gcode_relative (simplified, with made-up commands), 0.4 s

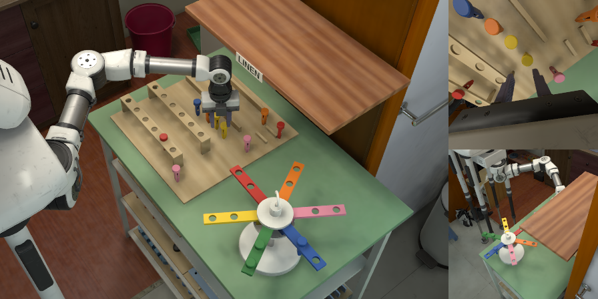R 795 59 108, 1 -1 -100, 84 -54 1, 38. Camera 84 -879 1411, 39 50 -77, 80 -61 1

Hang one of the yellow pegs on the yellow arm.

G91 G1 X15.7 Y8.7 Z-3.6 A-0.2 B0.3 C1.6 S38.2
